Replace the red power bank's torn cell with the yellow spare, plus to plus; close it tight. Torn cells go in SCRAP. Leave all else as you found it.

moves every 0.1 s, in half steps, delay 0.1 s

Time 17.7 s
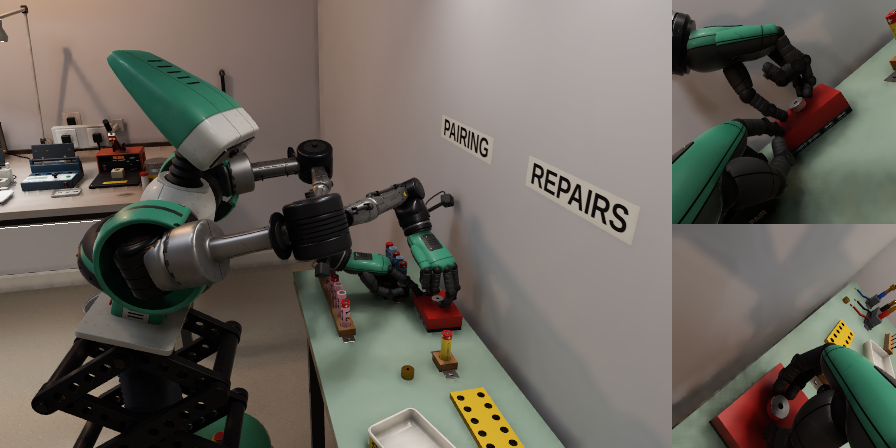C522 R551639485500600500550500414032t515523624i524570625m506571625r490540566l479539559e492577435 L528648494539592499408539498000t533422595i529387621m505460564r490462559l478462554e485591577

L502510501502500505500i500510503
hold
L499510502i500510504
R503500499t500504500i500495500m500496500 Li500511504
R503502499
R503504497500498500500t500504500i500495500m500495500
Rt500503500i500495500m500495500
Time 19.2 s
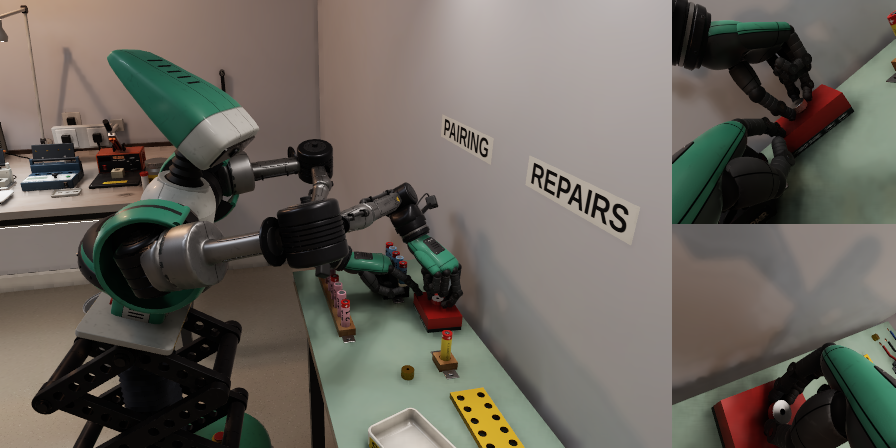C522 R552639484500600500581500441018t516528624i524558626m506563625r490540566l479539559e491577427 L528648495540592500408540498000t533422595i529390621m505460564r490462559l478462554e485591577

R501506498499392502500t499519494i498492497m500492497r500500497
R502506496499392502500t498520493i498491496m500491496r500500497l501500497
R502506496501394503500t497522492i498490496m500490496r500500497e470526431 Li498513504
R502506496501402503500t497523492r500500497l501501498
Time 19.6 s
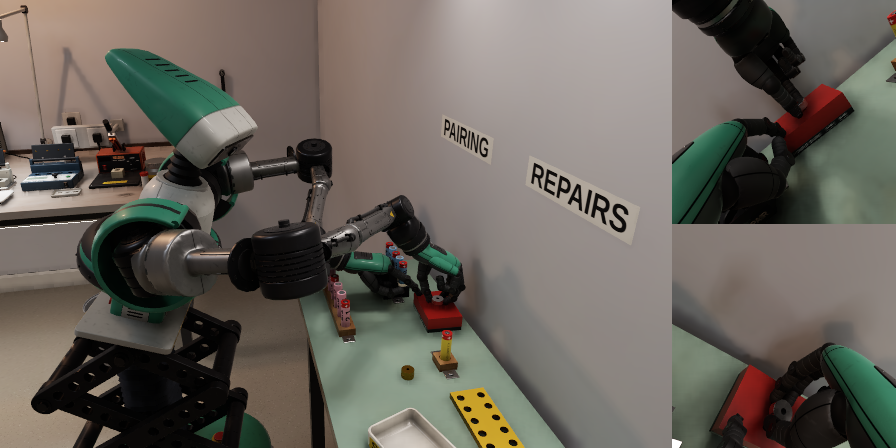C522 R551639485499600500598501519014t519530624i523557625m506561624r490540562l479539556e484579409 L528648495540592500408540498000t533422595i530389621m505460564r490462559l478462554e485591577

R503506497501408503500r500500497l500500498
R504508495501410503500l500500498 Li498514504
R503506497503412503500r500501497l500500498
R503506497501408503500e517560516
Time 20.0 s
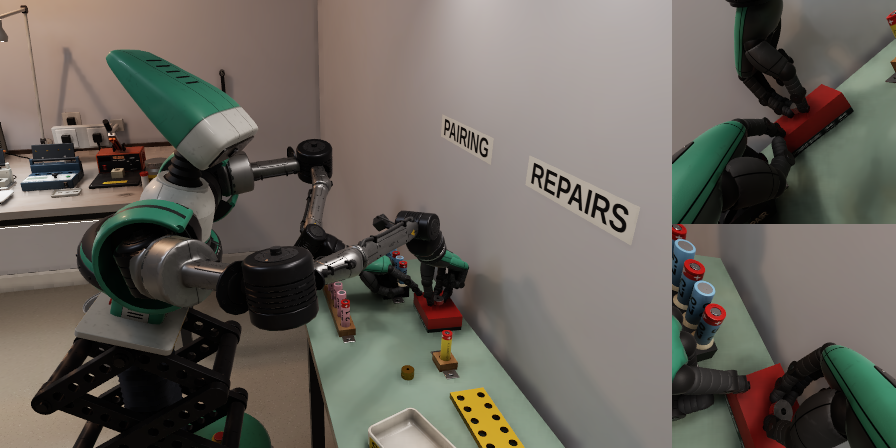C522 R551639485500600499564501577013t518530624i523556625m506561624r490540559l479539553e481585402 L528648494540592500408540498000t533422595i529389621m505460564r490462559l478462554e485591577

R503506497501400503500t496523491i498492497m499490496l500501499
R505506498503394503500 Li499514504
R504504500503392503500t495523491r499501499l500501499
R504504502504416502500
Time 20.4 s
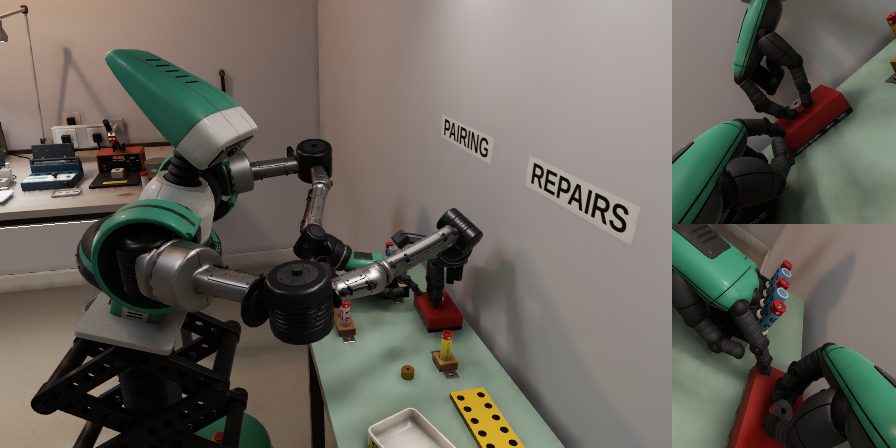C522 R551639484500600500495500600013t518531624i523557625m506561624r490541557l479540552e487595409 L528648494540592500408540498000t533422595i529389621m505460564r490462559l478462554e485591577

R503504503502458501500 Li498515504
R501504503499488502500t495522492m500489495r500502499l500501499
hold
R503504503
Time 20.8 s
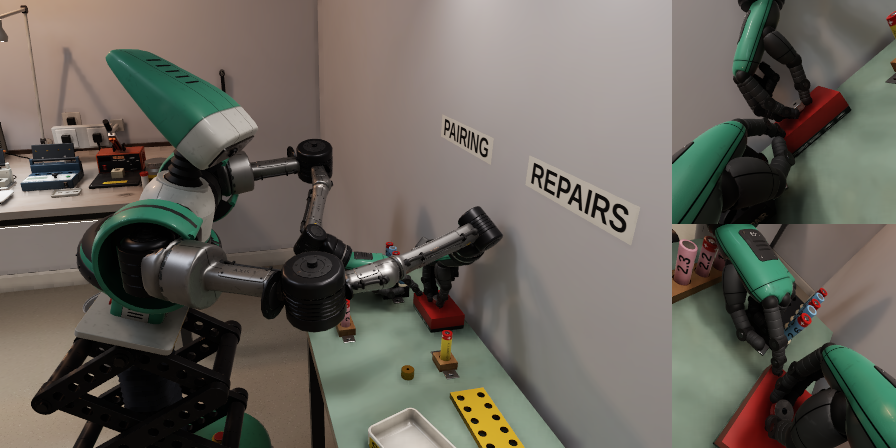C522 R551639484500600500467500594013t516531624i523556625m506561625r490542556l478541551e491597420 L528648494540592500408540498000t533422595i528390621m505460564r490462559l478462554e485591577

hold
R503502503499504502500t498512497i500496499m500494498 Li499514504
R504502502499508502500t500501500i500501500m500500501
R506502502500520500500t500499500m500501500
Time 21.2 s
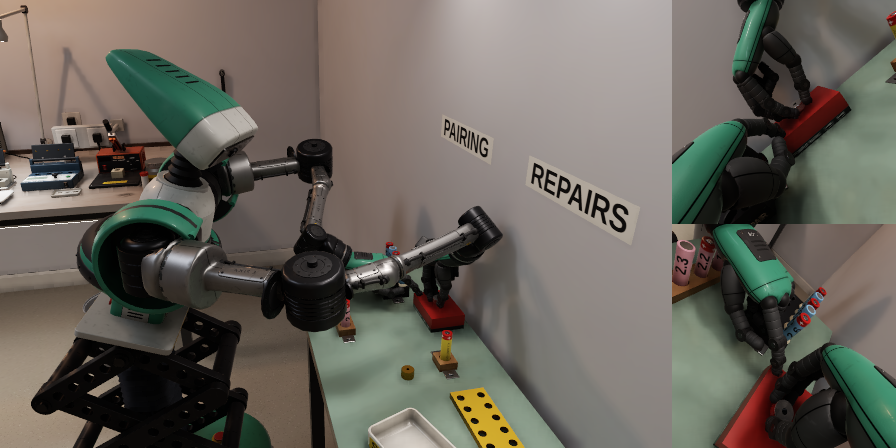C522 R551639484500600500469500595014t516530624i523556625m506562625r490543556l478542551e492597420 L528648494540592500408540498000t533422595i529390621m505460564r490462559l478462554e485591577

R506500502500534500500t500499500i499502500m500502500
R504500500500558500500t499499499i499501499m500502499
R504502500500584500500t499498500i500502500m500503500e468486430 Li498515504
R504502500500596500500t499495500i500509500m500506500r500498504l501498502
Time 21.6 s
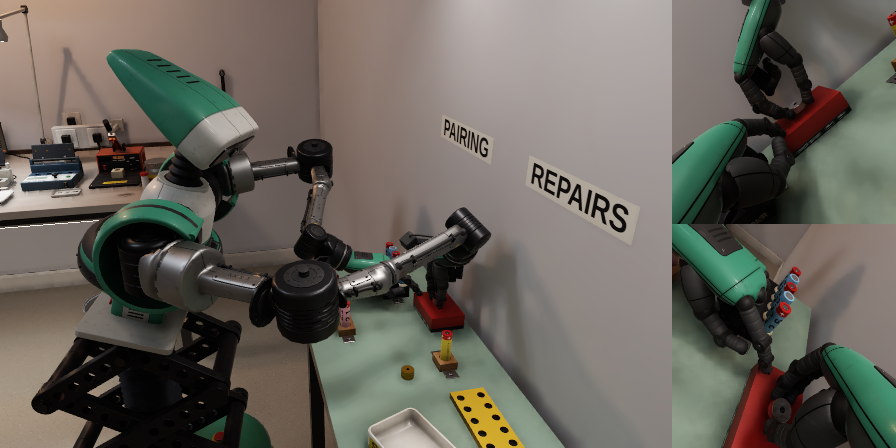C522 R552639484500600500503500600020t516527624i523560625m506564625r490543556l478542551e489597413 L528648494540592500408540498000t533422595i529390621m505460564r490462559l478462554e485591577

R504500500499596497500i500511500r500499503l501498505
R504502500499596497500t500498500i500511500r500498507l500499504
R502502501501594498500i500508500r500500504l500499503
R502502501501592498500t500501500i501504500r500500504l500499504
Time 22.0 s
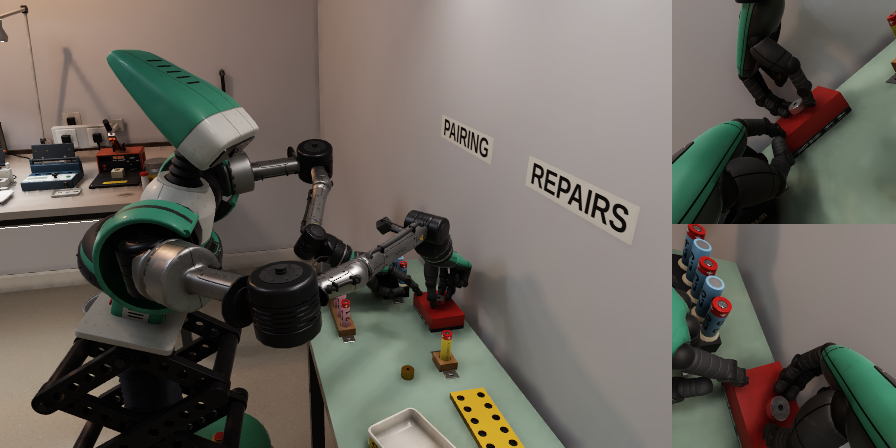C522 R552639484500600500568500574032t515523624i523571625m506569625r490541561l478540555e482591402 L528648494540592500408540498000t533422595i529390621m505460564r490462559l478462554e485591577

R503502499501596498500r500500502l501499504e511488520
R504502500501602498500i501500501r500500502
R504502502499604497500t500503500i500502501r500499502
R502502501498606499500t501513498i499496500m500495499r500499500l500501499e536484574
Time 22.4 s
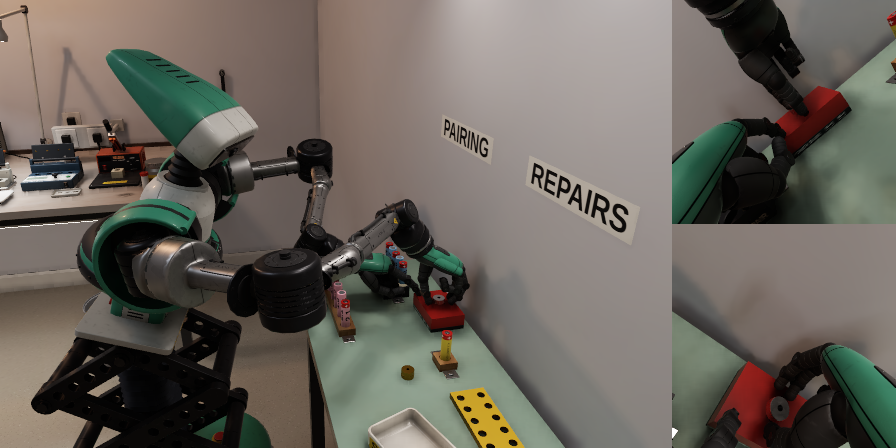C522 R552639484500600501599500511032t515524624i524573625m506569625r490541564l479539559e484588405 L528648494540592500408540498000t533422595i529390621m505460564r490462559l478462554e485591577

R502502501498606499500t502522494i498490498m500490497r500500497l500500498e536480586
R502500501498604499500t502523492i499488497m500489496l501500497e531482593
R502500501498604499500t503516495i499493498m500494498r500500497l501501497
R502498501498598499500t503492502i501505502m501508503r500499503l500500502e520500593 Li498514504
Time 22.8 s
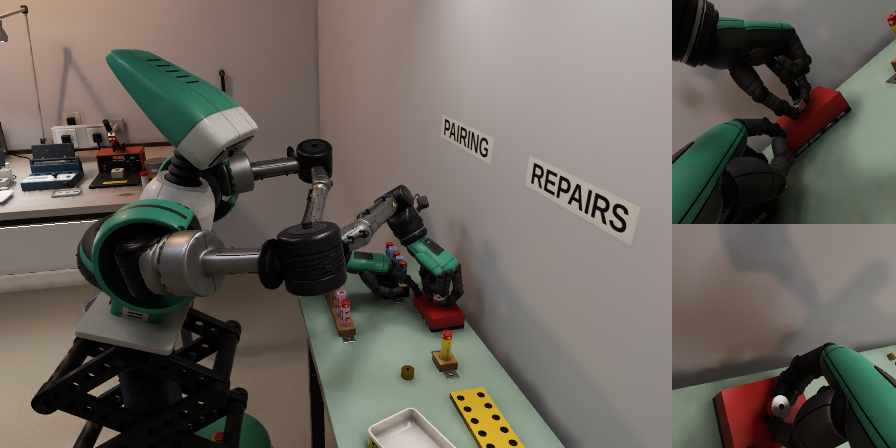C522 R552639484500600501578501438017t513532623i523564623m506562623r490541562l479539556e491584422 L528648494540592500408540498000t533422595i529390621m505460564r490462559l478462554e485591577

R502498501498562499500t503490501i501506502m501510503l500500503
Rt503489502i501506502m501510503r500499503l500500504 L497512501
Rt501495500i500502500m500503500r500500502l500500502
R500500500501500503500t499500500i500499500m500498500
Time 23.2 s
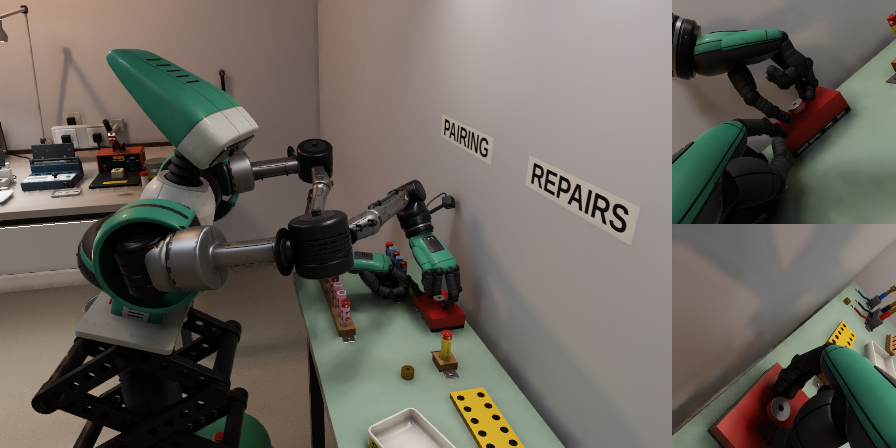C522 R552639484501600500550500414034t516522625i524570626m507572626r490540565l479539559e494584434 L528648494540592500408540498000t533422595i529390621m505460564r490462559l478462554e485591577

Rt499502500i500499500
Rt499504500i500497500m500497500
R502500501t500506500i500495500m500494500
Ri500495500
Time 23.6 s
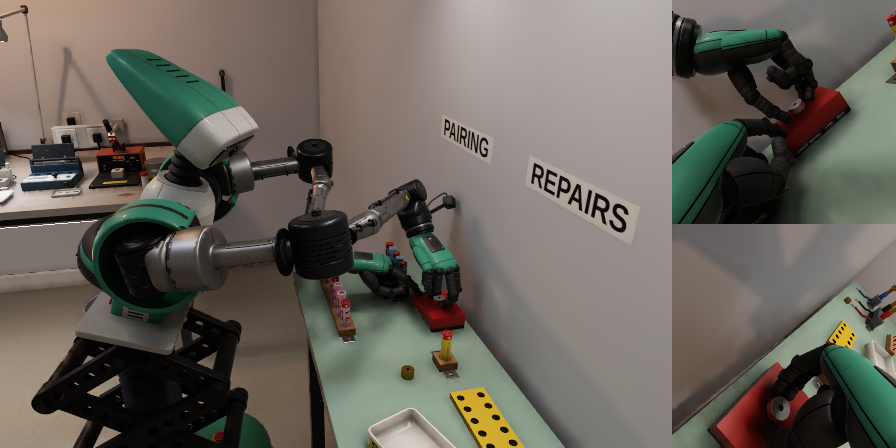C522 R552639484500600500550500414029t515524625i524568625m507569626r490540566l479539560e494584434 L528648494540592500408540498000t533422595i529390621m505460564r490462559l478462554e485591577

R501500503500498500500t500505500i500495500m500494500
Rt500502500i500495500m500494500
R502500501500496500500t500499500i500495500m500499500
R501500498500494500500t500502500i500499500m499498499
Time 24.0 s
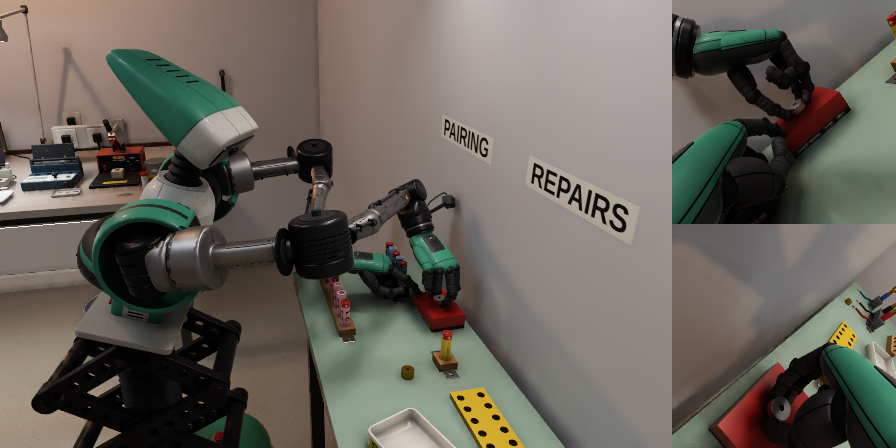C522 R552639485500600500551500414020t515528625i524563626m507563626r490540566l479539560e494584434 L528648494540592500408540498000t533422595i529390621m505460564r490462559l478462554e485591577

R500500500500492500500t501512497i499496498m499494497r500501498l500500499
R502500501500482500500t502522494i498492497m499490496r500500497l501500497
R503502499499448502500t501519494e491490455
R503502497499414502500t501519494i499491497r500500497
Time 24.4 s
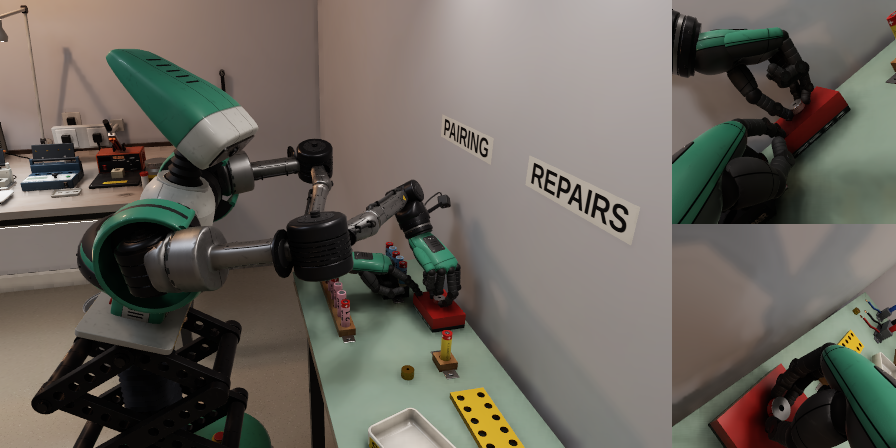C522 R552639485500600500562500422017t515530625i523562625m506562625r490540564l479539558e493584432 L528648494540592500408540498000t533422595i529390621m505460564r490462559l478462554e485591577

R502502496501396503500t501520493i499490497m500491496r500500497l501500497e472494406
R502502496501392503500t501523492i499489497m500490496r500500497
R502504496501392503500t501525490i498488496m500489495r500500497e464512414
R501504498501394503500t501526490r500500497l500500498
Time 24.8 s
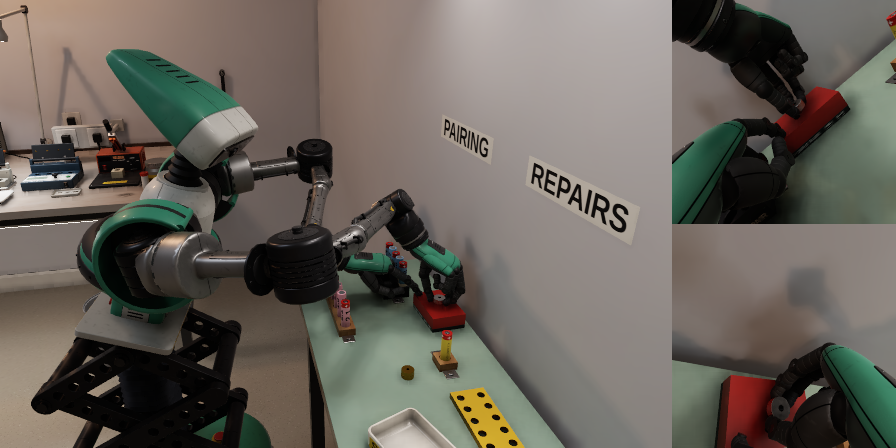C522 R552639485499600500599501487016t516530624i524561625m506561625r491540561l480539555e488583414 L528648494540592500408540498000t533422595i529390621m505460564r490462559l478462554e485591577

R501504498501398503500i498487495l500500498 Li499514505
R501504498501402503500r500501498e480522464
R499504497501406503500l500501498
R499504497503408503500
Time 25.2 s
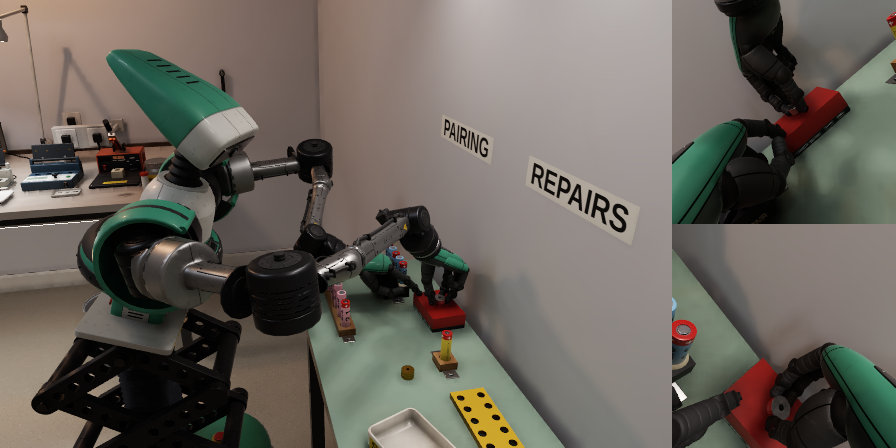C522 R552638484500600499581501559015t516531624i525561625m506561625r491540558l479539553e482587402 L528647494540592500408540498000t533422595i529390622m505460564r490462559l478462554e485591577

R498502499503408503500r499501499 Li498515504
R498502499503406503500
R498502499503402503500r499501499l500501499
R498500499501396503500 Li499514503
